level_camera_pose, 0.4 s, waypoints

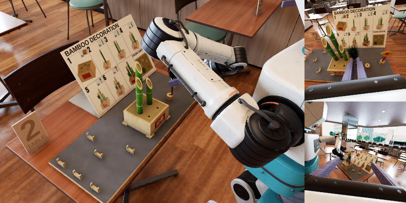R 531 380 919, -98 7 -19, -19 2 98, 128. L 82 593 767, -71 62 34, 43 -1 90, 11. Base. Camera 1464, 0 67 74, 100 0 0
R633595480402507481481502598128 L520648442429562534543499590011 B500500500

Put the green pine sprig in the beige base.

L505648415429562533542500591000
